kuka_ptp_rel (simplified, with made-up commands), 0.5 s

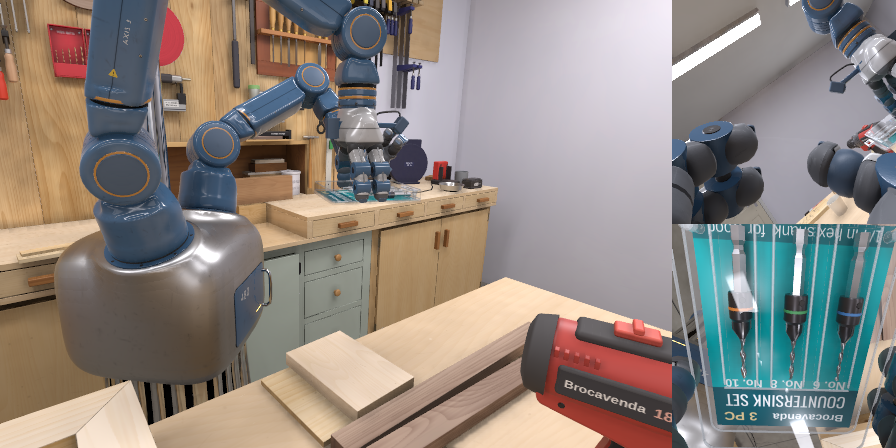R joints -32 15 -20 110 -17 60 87, 412 -139 309, 2 -1 -100, 41 -91 1, 106, tips 0 -62 116, 15 66 117, -15 66 117. L joints 36 42 17 117 84 92 -114, 458 126 356, 28 -82 50, -59 -56 -58, 26, tips 0 25 107, 15 -24 109, -15 -24 109. Torso joints 246. Camera 456 -774 403, -11 96 -25, 99 12 2

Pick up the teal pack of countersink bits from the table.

R: PTP_REL {A1 -0.88, A2 -0.35, A3 4.96, A4 -10.31, A5 1.30, A6 11.72, A7 -17.55}
R: GRIP(91.0)
L: PTP_REL {A1 1.19, A2 8.56, A3 6.59, A4 -0.81, A5 2.05, A6 7.08, A7 -16.80}
L: GRIP(25.3)
L: SET_thumb({thumb_x 0.0, thumb_y 2.5, thumb_z 2.0})
L: SET_index({index_x 0.0, index_y -1.7, index_z 1.1})
L: SET_middle({middle_x 0.0, middle_y -1.5, middle_z 1.0})
